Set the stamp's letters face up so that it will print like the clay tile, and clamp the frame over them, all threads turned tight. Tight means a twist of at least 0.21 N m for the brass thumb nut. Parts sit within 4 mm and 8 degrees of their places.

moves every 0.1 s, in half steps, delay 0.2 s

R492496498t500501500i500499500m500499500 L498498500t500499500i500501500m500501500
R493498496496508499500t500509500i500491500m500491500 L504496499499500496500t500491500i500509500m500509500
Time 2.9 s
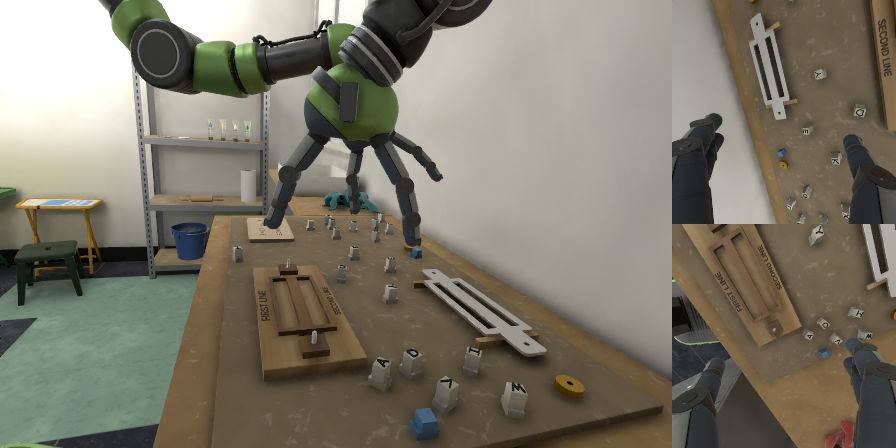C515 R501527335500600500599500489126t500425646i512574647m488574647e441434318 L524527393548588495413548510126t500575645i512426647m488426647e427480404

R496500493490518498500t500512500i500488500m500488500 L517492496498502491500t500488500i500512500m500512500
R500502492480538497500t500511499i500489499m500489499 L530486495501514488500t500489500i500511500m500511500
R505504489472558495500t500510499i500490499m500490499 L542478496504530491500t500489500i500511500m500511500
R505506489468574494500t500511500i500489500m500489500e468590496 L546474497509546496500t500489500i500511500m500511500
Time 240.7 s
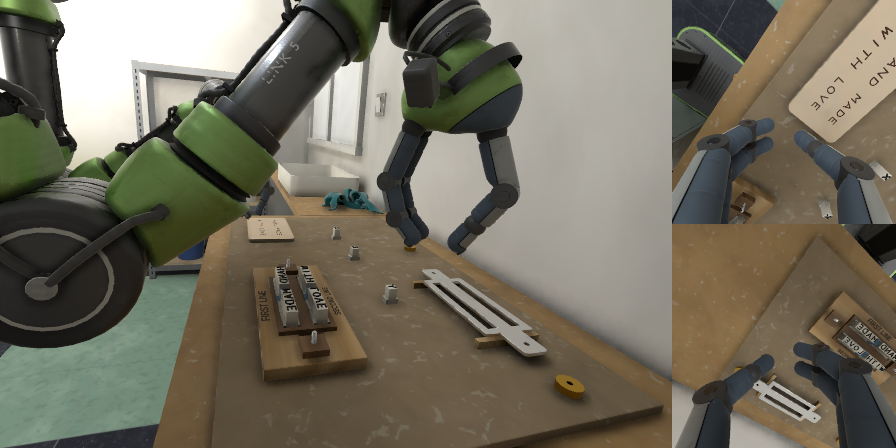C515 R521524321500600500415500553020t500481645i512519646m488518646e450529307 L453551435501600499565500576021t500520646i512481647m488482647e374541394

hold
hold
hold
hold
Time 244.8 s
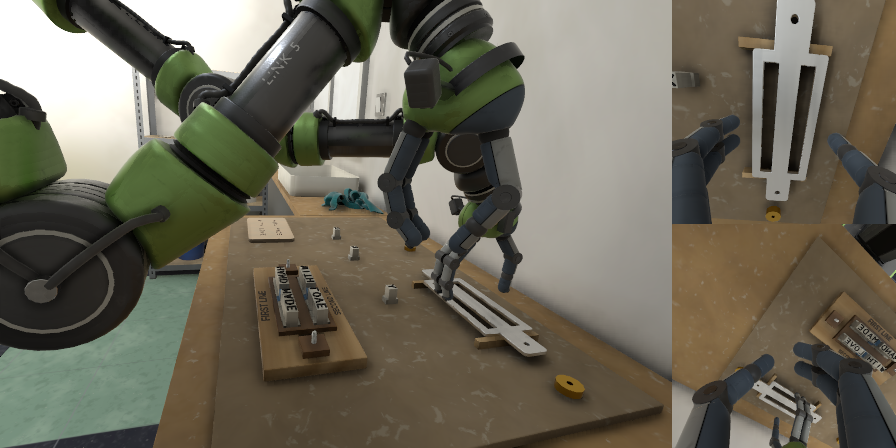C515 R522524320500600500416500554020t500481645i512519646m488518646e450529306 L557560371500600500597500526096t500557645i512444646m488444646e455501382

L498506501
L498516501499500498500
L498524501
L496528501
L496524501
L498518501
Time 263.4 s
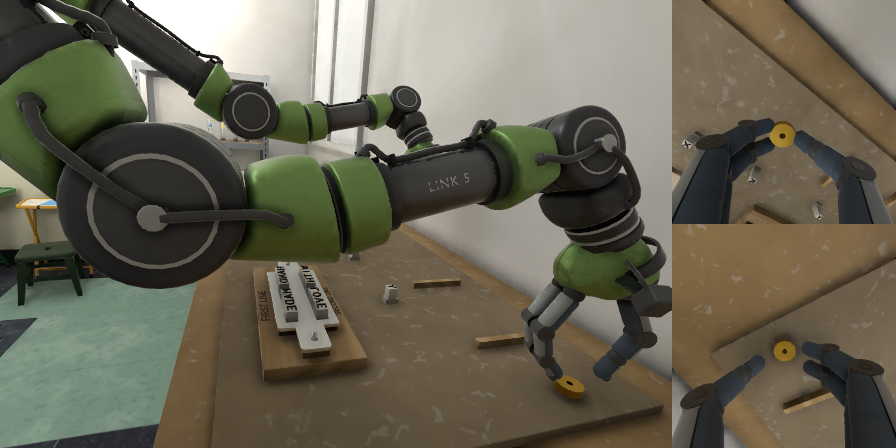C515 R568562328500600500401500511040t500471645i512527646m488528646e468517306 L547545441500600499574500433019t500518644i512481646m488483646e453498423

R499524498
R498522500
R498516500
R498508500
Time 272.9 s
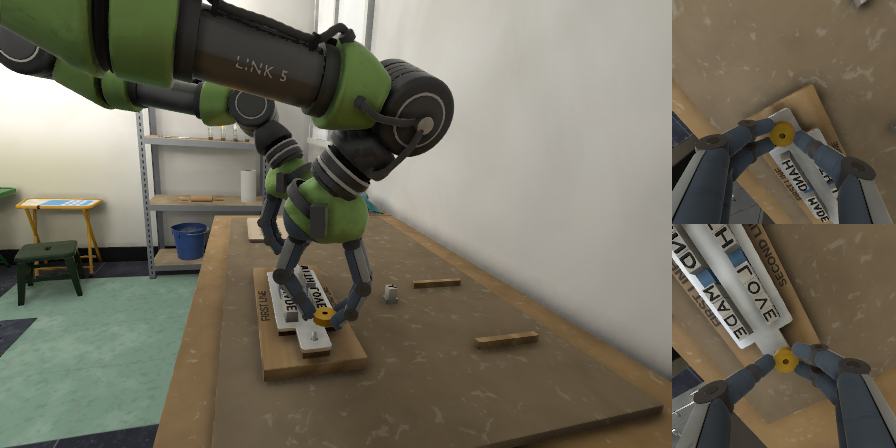C515 R496555335502600500599498484018t500482645i512517646m488517646e436474301 L480555390500600500594500467019t500518644i512481646m488483646e379479396

hold
R498500500 L498500500t500493498i500508497m500504498
hold
hold
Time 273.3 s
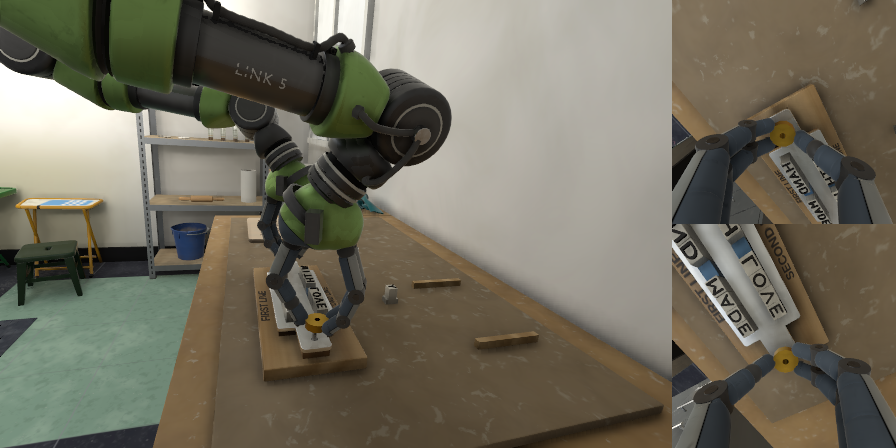C515 R495556335501600500599499484018t500482645i512517646m488517646e436474301 L480556390500600500594500467019t500519645i512482646m488484646e380479396

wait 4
L500500502
hold
hold
L498498500
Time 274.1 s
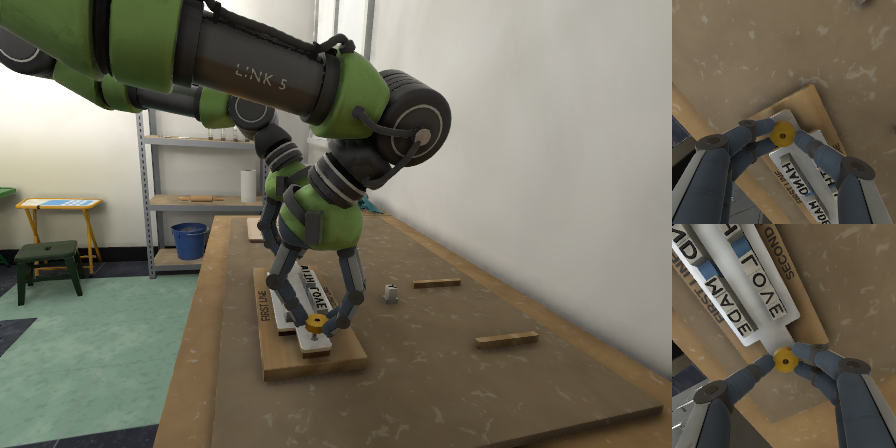C515 R495556335501600500599499485018t500482645i512517646m488517646e436474301 L480556390500600500594500467019t500519645i512482646m488484645e380479396

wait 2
R498498501502498500500 L497500497
R496498501
R496498501 L497500497502498500500
R496498501 L497500497
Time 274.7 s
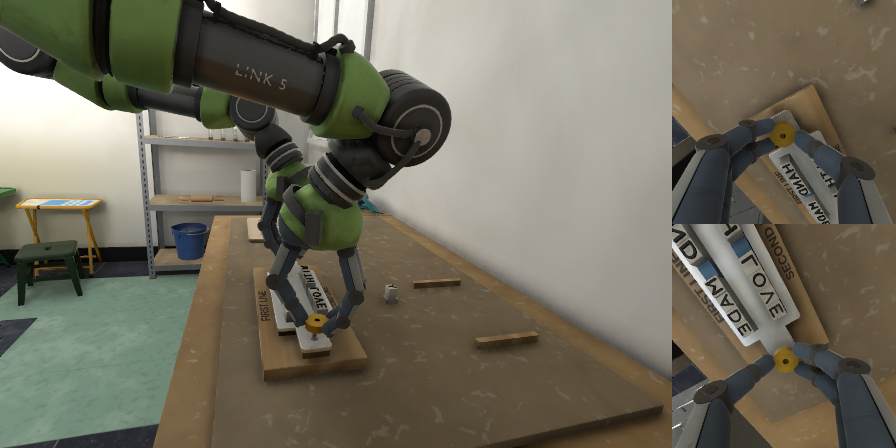C515 R495556335501600500599499485018t500482645i512517646m488517646e436474301 L480556390500600500594500467019t500519645i512482646m488484645e380479396

R498498501500500502500 L497504497
R498500501 L499506498
R498502500 L498508500
R498506500 L498508500
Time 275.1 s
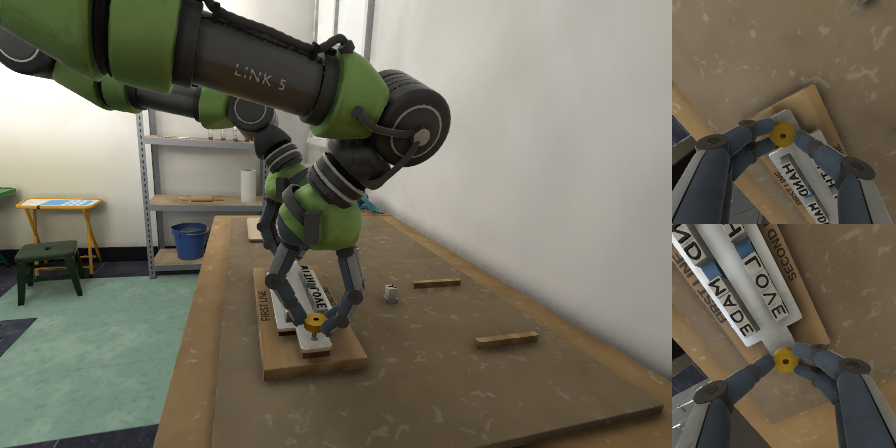C515 R495556335500600500599500485018t500482645i512517646m488517646e436474301 L480557390500600501595500468019t500519645i512482646m488484645e380479396

R498508500 L498508500
R498508500
R498506500
hold
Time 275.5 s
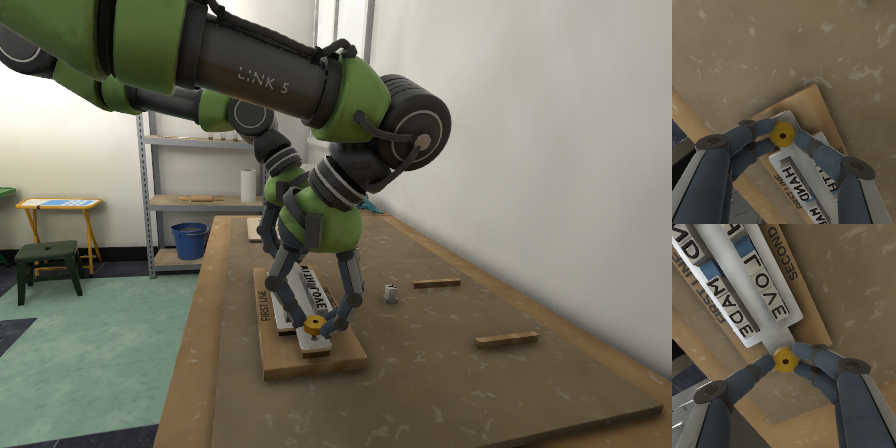C515 R495557335499600500599501485018t500482645i512517646m488517646e437474301 L480558390500600501595500468019t500519645i512482646m488484645e380479396

hold
hold
R500500500500522498500t500508497m500492497 L498498500500524500500t500491497i500508497m500504499
R500500500500548498500i500494498 L498498500500548500500i500509497
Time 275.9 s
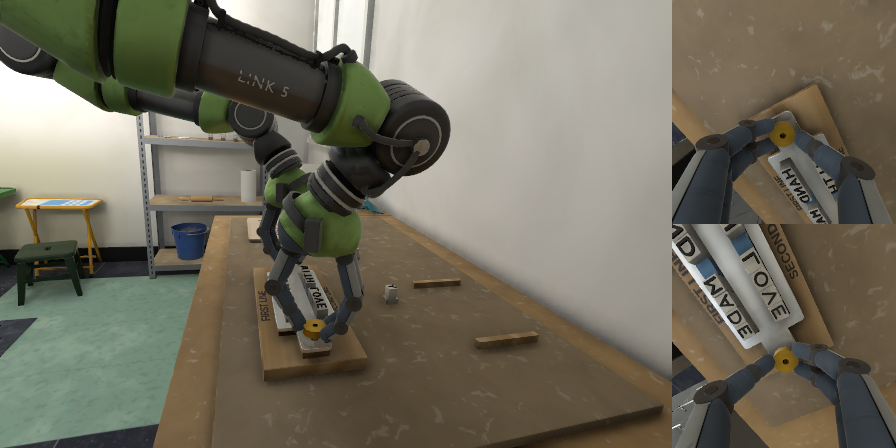C515 R495558335499600500599501485018t500482645i512517646m488517646e437474301 L480559390500600501595500468019t500519645i512482646m488484645e380479396

R500500500500580500500t500509497m500491497 L498498500500580500500t500490497
R500498500500604500500t500506498i500497499m500494498 L498498500500604500500m500504499
R500498500500620500500 L498498500498620500500
R500498500502626500500t500507498i500496499 L498498500498628500500
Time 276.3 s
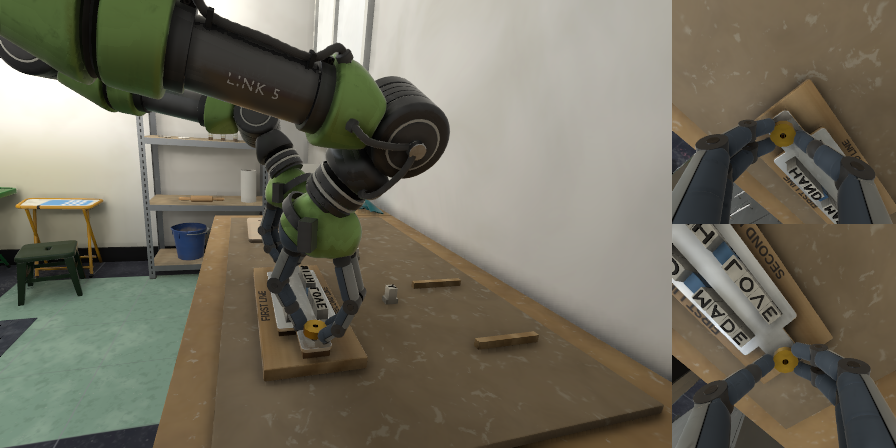C515 R495558335500600500590500457017t500482645i512516646m488517646e433476298 L480559390499600501581501442018t500518645i512482646m488484646e384479396

R500498498502628500500t500508498i500495499m500493498 L498498500498628500500
R499500498502628500500t500509497i500494498m500492497 L498498500498628500500
R499500498500628500500 L500498500500628502500
R499498498500628500500i500495498 L500498502500630502500
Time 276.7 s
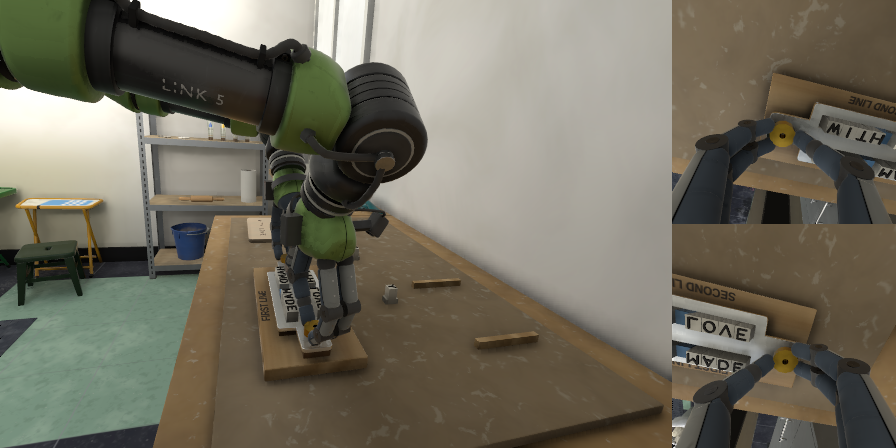C515 R495559335500600500540500408018t500481645i512516646m488517646e422478294 L480559390500600501523501403018t500518645i512482646m488484646e394478397

R499498496500628498500 L500498502500630502500
R497498495500624498500 L500498500500626502500
R497498497500608498500 L498496500500610502500
R496498499500588498500 L498496500501588502500
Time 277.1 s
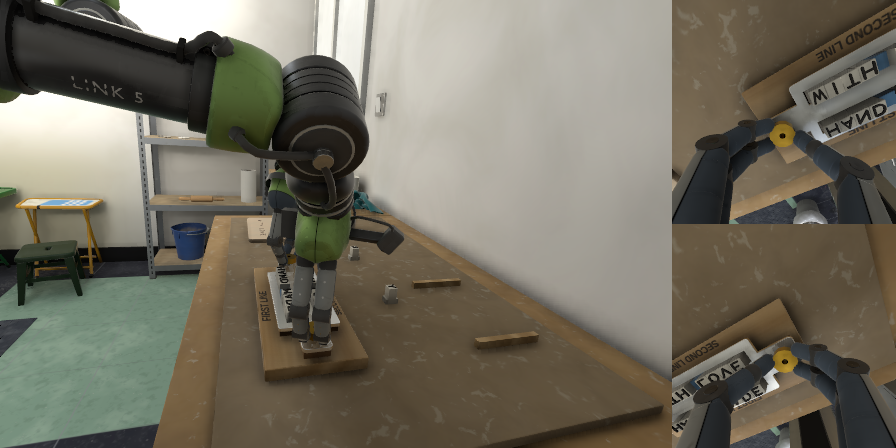C515 R496559335499600499468499405017t500481645i512516646m488516646e411479290 L480559390501600500451501413018t500518645i512482646m488484646e407475398

R498498500500556498500 L498498500501556502500
L498498500
R498498500500510498500
L498498500500504500500
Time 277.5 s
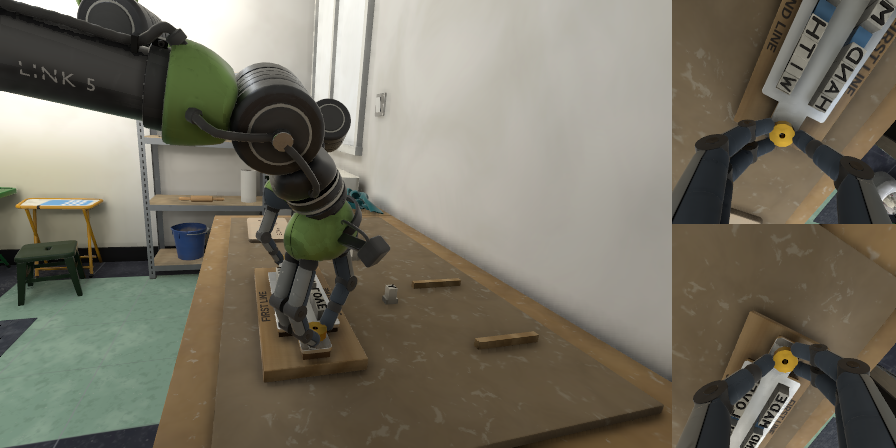C515 R495559335499600500428500430017t500482645i512516646m488517646e407479289 L480559390500600500417500444018t500518645i512481646m488484646e413473397

hold
hold
hold
R498498500500498500500t500505499i500498500m500496499 L498496500500498500500t500496498i500505498m500503499
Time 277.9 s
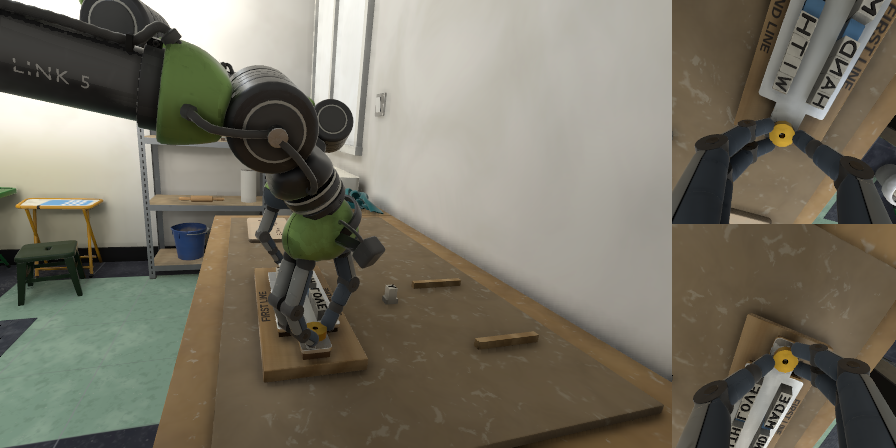C515 R495559335500600500427500432017t500482645i512516646m488517646e406479289 L480559390500600500415500447018t500518645i512481646m488484646e414473397

R498496501500494500500t500501500i500499500m500499500 L498496500500492500500t500499500i500501500m500501500
R498492501500476500500t500498500i500501500m500501500 L498492500500476500500t500501500i500499500m500498500
R498492501500454500500t500497500i500503500m500503500 L498490500500454498500t500503500i500497500m500497500
R498492501500424500500t500497500i500503500m500504500 L499492498500424498500t500503500i500497500m500497500
R498494501500400500500 L500496498500400498500
